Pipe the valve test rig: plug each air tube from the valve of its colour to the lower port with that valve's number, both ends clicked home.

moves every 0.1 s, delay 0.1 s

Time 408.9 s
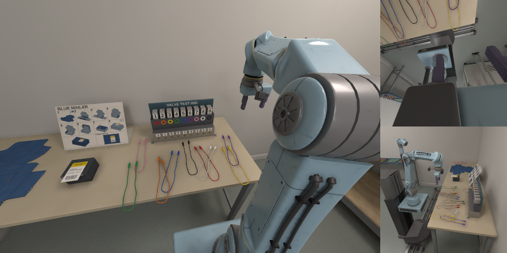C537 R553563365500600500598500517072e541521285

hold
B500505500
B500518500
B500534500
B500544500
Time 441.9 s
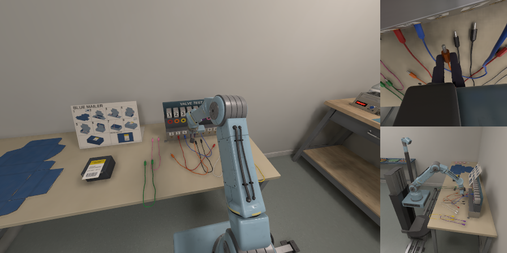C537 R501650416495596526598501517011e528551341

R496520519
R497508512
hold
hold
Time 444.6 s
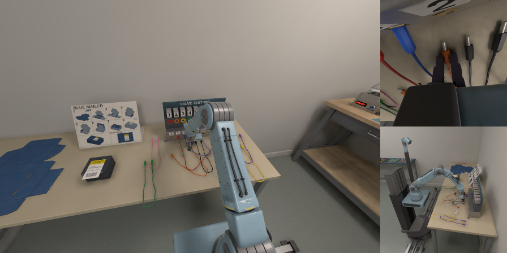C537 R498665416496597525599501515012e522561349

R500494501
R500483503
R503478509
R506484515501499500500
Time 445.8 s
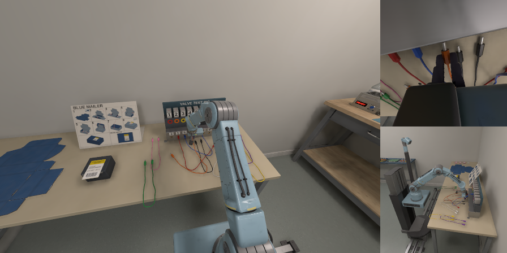C537 R500657422495596526599500516011e525560348

R499500507
R498500508
R498500511
R497500515
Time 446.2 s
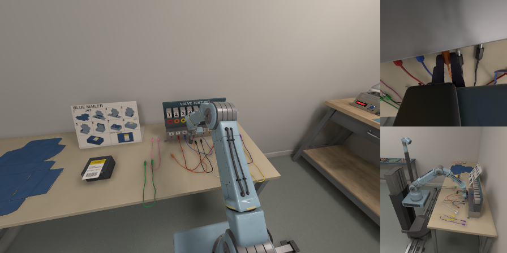C537 R499657425495596526599501516011e525562350

R497500518
R497500519501499500500
R498500516
R498501515
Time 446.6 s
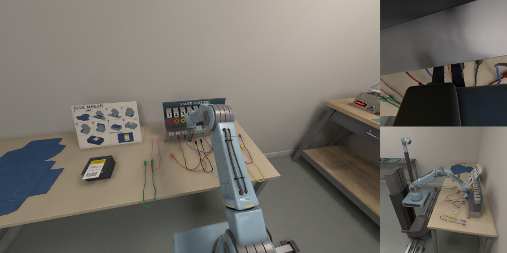C537 R498657429496597523599500516011e524566353

R499500507
R500500499
R501500497
hold
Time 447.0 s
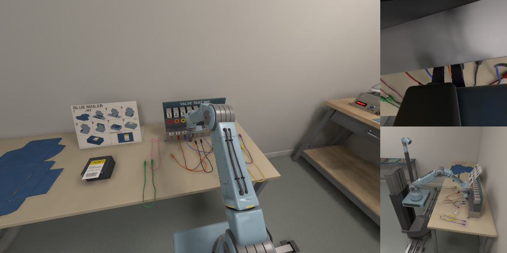C537 R499657428495597525599501516011e525565351

hold
R500499497500500500514
hold
hold
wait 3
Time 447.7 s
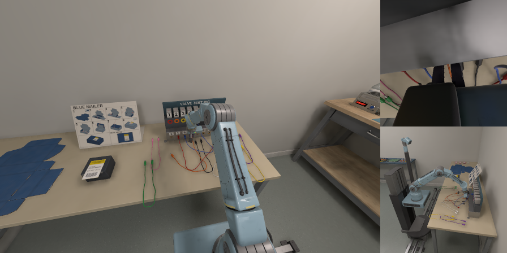C537 R499657428495596527599501517011e525564351

R501500499
hold
R500498499
R500488495
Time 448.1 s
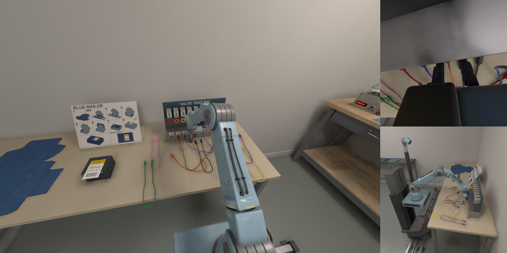C537 R499657427495596527599501517026e525564351

R499475492
R499462493501497501500
R499453496502494501500
R498449495502493501500
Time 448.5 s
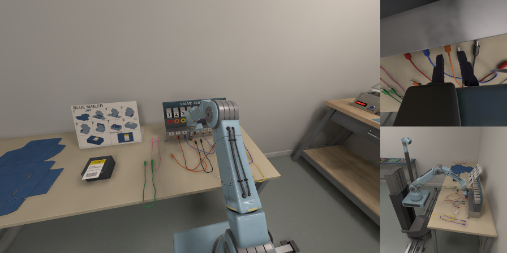C537 R499648425494596527598501519026e526557346

R493451492503492501500
R483462481503491502500
R474476469503491502500e502477475
R469489463503492501500
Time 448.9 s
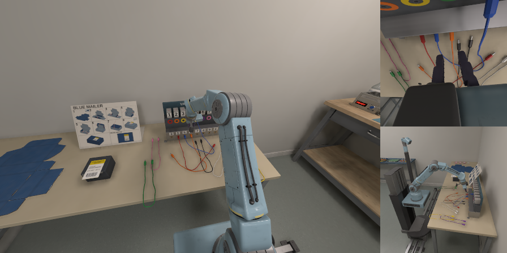C537 R495628420489595530595502530026e529547337

R469499461503492501500
R468510461503492501500
R470519463503492501500
R474530469503492502500
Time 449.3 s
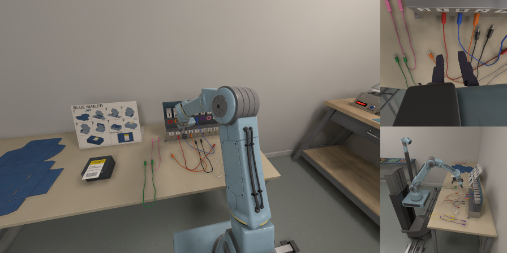C537 R482627403484593533591501542026e526539327

R479539475502492502500
R481544477502492501500
R483543480503493501500
R486538482503494501500
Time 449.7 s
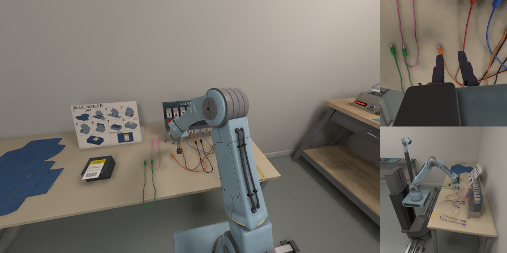C537 R472642391478591534585501552026e519541327

R489531486502495501500
R494517492
R499506497500499500500
hold
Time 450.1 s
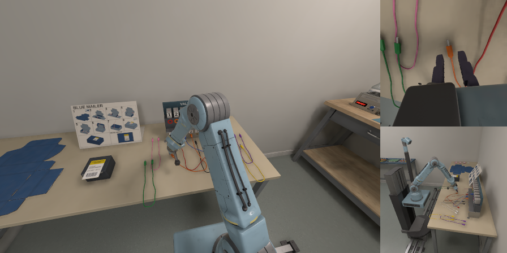C537 R467655386474590535581501558026e510545329

hold
R499512501
R499524502500499500500
R500525502
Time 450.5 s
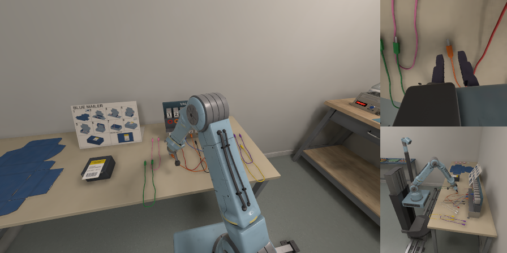C537 R467657386474590535581501558026e509546330

R503517502
R502509501
hold
hold
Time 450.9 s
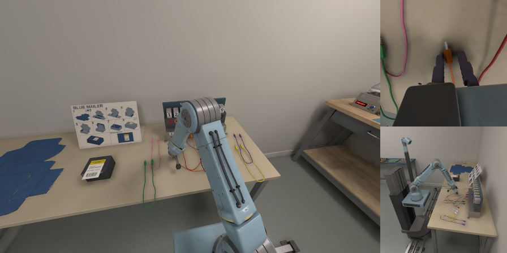C537 R468665386473590535581501559025e506551334

R500501500500500500474
hold
hold
hold
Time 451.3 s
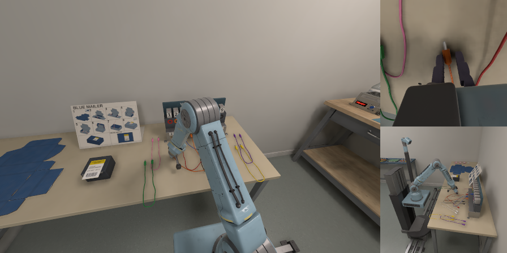C537 R468665387474590535581500559016e505551333

hold
hold
R500499500
R502488501500501500500
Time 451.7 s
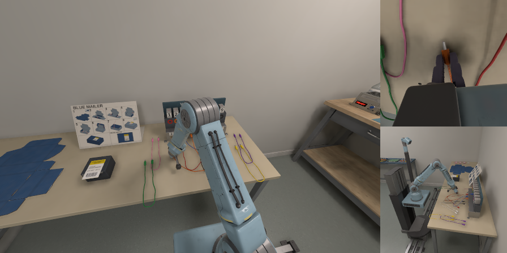C537 R468665386474590535581500559011e505551333

R505475504500503500500
R507467518500507500500
R507465534500512500500
R507465541500514500500
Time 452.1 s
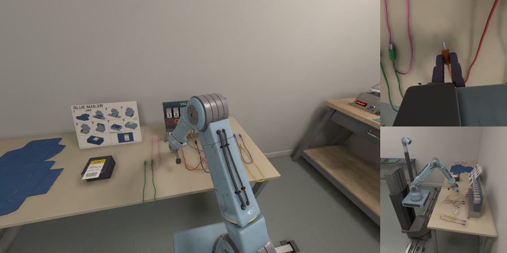C537 R470654392476590537585500553011e510546331

R507465542501515501500
R508465543501515501500
R507466544501515500500
R507467543501515500500
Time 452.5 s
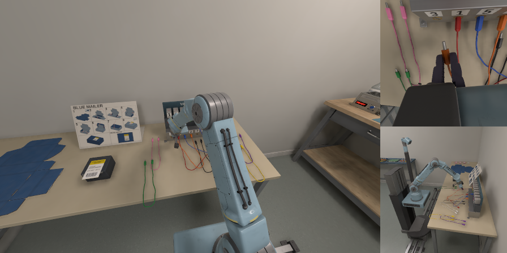C537 R473639410484589542595501533011e514546332

R505472540501514500500
R502484536500509500500
R499498530
R499503516
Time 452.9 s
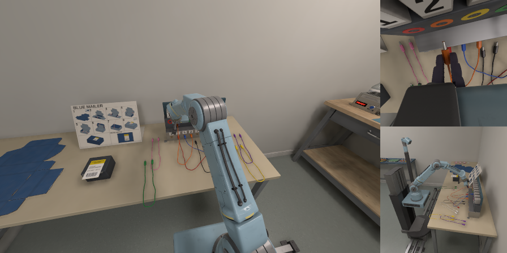C537 R475630426492590544599501517011e511551336

R499501505501500500500
hold
hold
hold
